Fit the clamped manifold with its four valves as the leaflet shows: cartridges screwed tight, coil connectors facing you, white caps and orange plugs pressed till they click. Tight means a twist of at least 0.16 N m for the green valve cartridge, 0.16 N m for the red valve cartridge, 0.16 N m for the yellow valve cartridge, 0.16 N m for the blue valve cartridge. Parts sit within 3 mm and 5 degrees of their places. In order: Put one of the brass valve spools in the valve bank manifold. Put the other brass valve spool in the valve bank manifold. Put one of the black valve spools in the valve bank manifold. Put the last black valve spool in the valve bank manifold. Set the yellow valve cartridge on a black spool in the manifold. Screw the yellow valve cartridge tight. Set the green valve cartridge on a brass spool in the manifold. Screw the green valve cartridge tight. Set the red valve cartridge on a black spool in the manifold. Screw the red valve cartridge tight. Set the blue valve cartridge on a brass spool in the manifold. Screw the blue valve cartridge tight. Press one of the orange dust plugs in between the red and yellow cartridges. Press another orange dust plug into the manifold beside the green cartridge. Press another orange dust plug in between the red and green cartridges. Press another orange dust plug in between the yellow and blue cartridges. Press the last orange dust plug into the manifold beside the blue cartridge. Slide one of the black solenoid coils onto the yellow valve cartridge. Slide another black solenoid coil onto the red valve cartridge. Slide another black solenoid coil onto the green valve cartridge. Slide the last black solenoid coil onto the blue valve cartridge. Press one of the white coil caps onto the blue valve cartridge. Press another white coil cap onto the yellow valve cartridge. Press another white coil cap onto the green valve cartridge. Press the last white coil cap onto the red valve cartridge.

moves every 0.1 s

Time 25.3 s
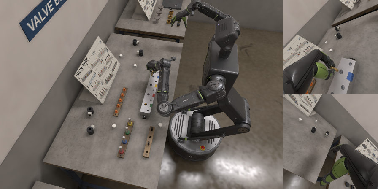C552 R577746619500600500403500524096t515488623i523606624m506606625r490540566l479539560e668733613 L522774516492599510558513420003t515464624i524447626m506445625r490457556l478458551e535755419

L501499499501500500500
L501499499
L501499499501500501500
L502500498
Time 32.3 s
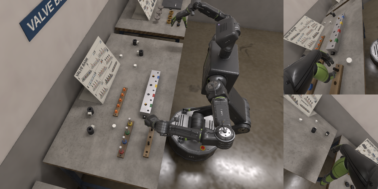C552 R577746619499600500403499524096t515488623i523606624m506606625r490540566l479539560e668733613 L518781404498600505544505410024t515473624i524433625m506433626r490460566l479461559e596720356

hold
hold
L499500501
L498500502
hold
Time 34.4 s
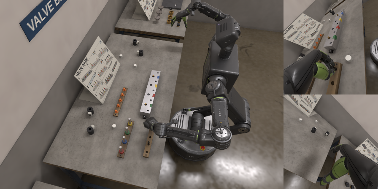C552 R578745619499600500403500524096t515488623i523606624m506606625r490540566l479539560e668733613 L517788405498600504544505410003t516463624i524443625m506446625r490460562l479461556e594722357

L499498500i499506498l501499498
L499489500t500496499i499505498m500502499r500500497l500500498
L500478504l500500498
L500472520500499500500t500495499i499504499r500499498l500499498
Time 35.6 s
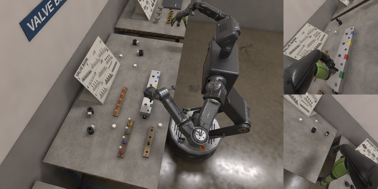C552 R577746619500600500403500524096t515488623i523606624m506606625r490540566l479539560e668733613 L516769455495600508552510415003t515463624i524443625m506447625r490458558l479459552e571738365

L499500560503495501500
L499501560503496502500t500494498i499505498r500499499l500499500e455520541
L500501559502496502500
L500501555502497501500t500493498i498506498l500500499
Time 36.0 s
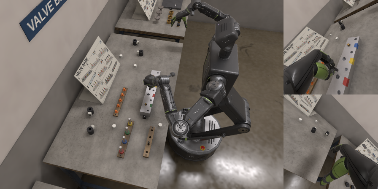C552 R577746619500600500403500524096t515488623i523606624m506606625r490540566l479539560e668733613 L516770481493599511557513419003t515463624i524444625m506447625r490457557l478458552e551748382

L500503549502497501500t501492497m500503499l500500499
L500507533t501491497i498506498r500500499
L501509518
L500506506t501493498i499506498m500502499r500499499
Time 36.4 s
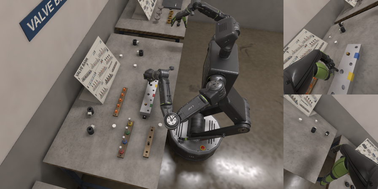C552 R577746619500600500403500524096t515488623i523606624m506606625r490540566l479539560e668733613 L516773494492599512559514420003t515463624i523443625m506447625r490458557l478459551e542753396

Lt500495499
hold
Li499505498r500501501l501500501
Lt501493498m500501500
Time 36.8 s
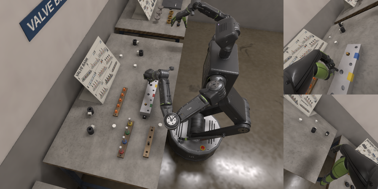C552 R577746619500600500403500524096t515488623i523606624m506606625r490540566l479539560e668733613 L516774494492599512559514420003t515464624i524444625m506447625r490457557l478459552e542753397

hold
L501499498
L501499497
hold
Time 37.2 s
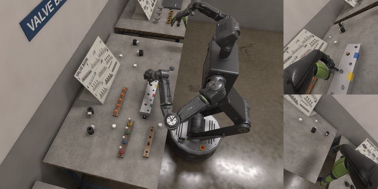C552 R577746619500600500403500524096t515488623i523606624m506606625r490540566l479539560e668733613 L516774494492599512559514420003t515463624i524444625m506446625r490458557l479459552e543753396

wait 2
L501500499
L503501498501500501500
L505502497502500502500
L506502497503500503500
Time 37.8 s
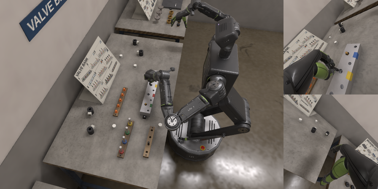C552 R577746619500600500403500524096t515488623i523606624m506606625r490540566l479539560e668733613 L517774494490599513558516420003t515463624i524444625m506446625r490458557l479459552e544754395

L505502497503500503500
L505503497503500502500
L505503498503500502500
L504503498
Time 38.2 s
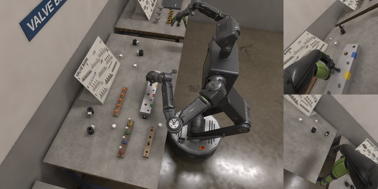C552 R577746619500600500403500524096t515488623i523606624m506606625r490540566l479539560e668733613 L519776493487598517558522421003t515463624i524444625m506446625r490458557l479459552e546756392

L502504498501500501500
L501505499
L501505499
L500505499
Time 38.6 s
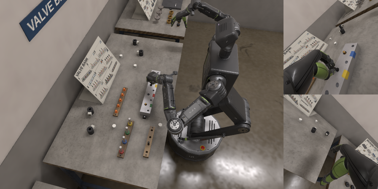C552 R577746619500600500403500524096t515488623i523606624m506606625r490540566l479539560e668733613 L520778493486597518557523421003t515463624i524444625m506446625r490458557l479459552e547757391

L500504499
L500503499
L500502499
L500502498
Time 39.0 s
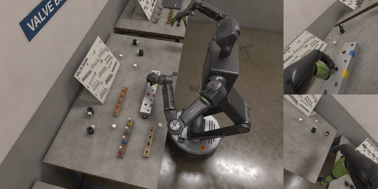C552 R577746619500600500403500524096t515488623i523606624m506606625r490540566l479539560e668733613 L520780493486597518557523421003t515463624i524444625m506446625r490458557l479459552e548758391

hold
L501501498
L500502499499500499500
L499502501496500497500
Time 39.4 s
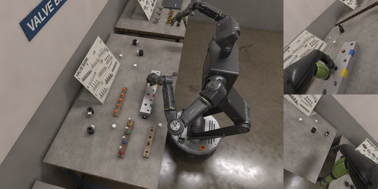C552 R577746619500600500403500524096t515488623i523606624m506606625r490540566l479539560e668733613 L520781493486598518558522421003t515463624i524444625m506446625r490458557l479459552e548758391

L498501503494500495500
L497502503493500495500
L497503503493500495500
L498503503494500495500
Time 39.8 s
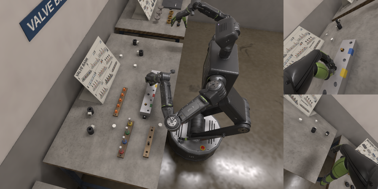C552 R577746619500600500403500524096t515488623i523606624m506606625r490540566l479539560e668733613 L519782494493599508559510420003t515463624i524444625m506446625r490458557l479459552e544757397

L498503502495500496500
L499504501497500498500
L500505500
L500505499
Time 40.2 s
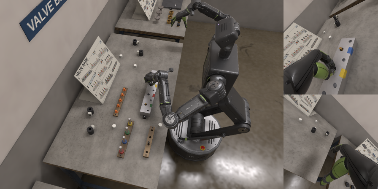C552 R577746619500600500403500524096t515488623i523606624m506606625r490540566l479539560e668733613 L519784495497600503559504419003t515463624i524444625m506446625r490458557l479459552e542757400

L500503499500500500500
hold
hold
hold
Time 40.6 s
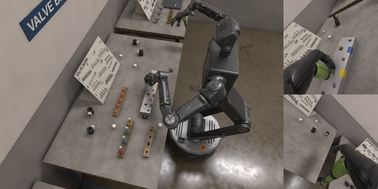C552 R577746619500600500403500524096t515488623i523606624m506606625r490540566l479539560e668733613 L519785495497600503559504419003t515463624i524444625m506446625r490458557l479459552e542757400

L501500499t500497499i499503499
Lt500499500i500501500m500501500
Lt500502500i500498500m500498500
Lt500504500i500496500m500496500
Lt500510500i500491500m500487500r500501502l500501501
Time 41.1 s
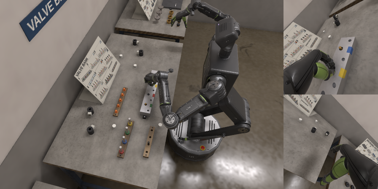C552 R577746619500600500403500524096t515488623i523606624m506606625r490540566l479539560e668733613 L519785495497600503559504419008t515465624i524440625m506443625r490458557l479459552e542757400

L500499499t500512500i500490499m500486499r500502503l500500503
L500490497t500512501i500494500m500490500r500503504l500501503
L500481492t501509500i500499500m500498500r500502504
L499481474500501500500t501500500r500500502l500501502
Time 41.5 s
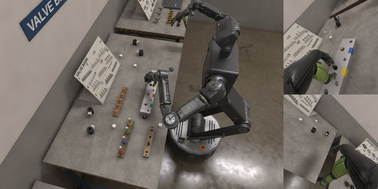C552 R577746619500600500403500524096t515488623i523606624m506606625r490540566l479539560e668733613 L519780493497600503559504419030t515478624i524433625m506432625r490461562l478460555e542755399

L498486455t500496500r500500502
L497492444500502500500r500500502l500500502
L497497442500503500500r500500502e537481449
L497499442500503500500l500500502e541476452
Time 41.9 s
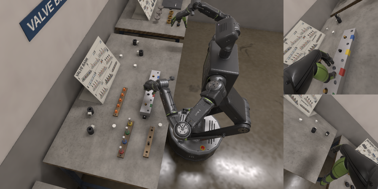C552 R577746619499600500403500524096t515488623i523606624m506606625r490540566l479539560e668733613 L517778469497600503556504417025t515473624i524434625m506433625r490461564l478460557e554748380

L497499442500503500500r500499501e543476459
L497499442500503499500r500499501
L497499442500503499500
L497499442500503499500r500500501l501501501
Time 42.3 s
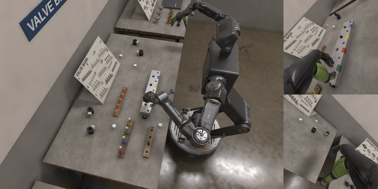C552 R578746619499600500403500524096t515488623i523606624m506606625r490540566l479539560e668733613 L516777444498600503553504415025t515473624i524434625m506433625r490460565l478460559e573737364

L496500442500503500500
L496500443500504500500
L497499443500504499500
L497499443500503499500
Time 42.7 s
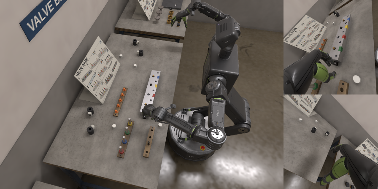C552 R578746619499600500403499524096t515488623i523606624m506606625r490540566l479539560e668733613 L514777418498600504549504413025t515473624i524434625m506433625r490460566l479461559e588726358

L497499443500503500500
L497500444500503500500
L496500444500503500500
L496500447500503500500
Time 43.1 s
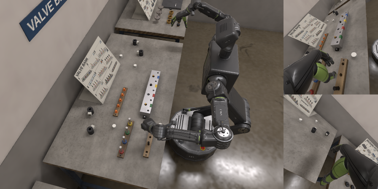C552 R578745619499600500403499524096t515488623i523606624m506606625r490540566l479539560e668733613 L512777393498600505546505411025t515473624i524434625m506433625r490460566l479461559e594721357

L497502453
L498506467
L498509482499501499500
L499507493
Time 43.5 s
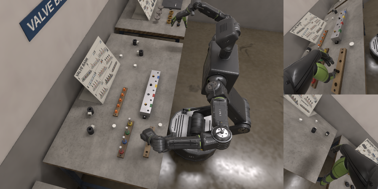C552 R578745619499600500403499524096t515488623i523606624m506606625r490540566l479539560e668733613 L512780381498600504544505410025t515473624i524434625m506433625r490460566l479461559e593722357

hold
hold
hold
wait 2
L499499502
